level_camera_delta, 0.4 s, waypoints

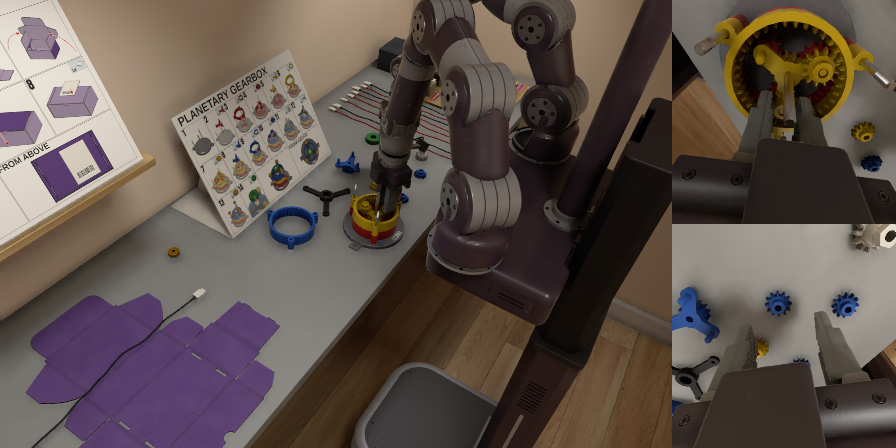R 218 863 1261, 1 100 0, 99 -1 13, 56. L 182 876 1045, 0 100 1, -45 -1 89, 23. Base. Camera 948, 5 67 74, 100 -7 0

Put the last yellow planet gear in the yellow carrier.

R500500500500500500500 L491438498500504500500 B500500500
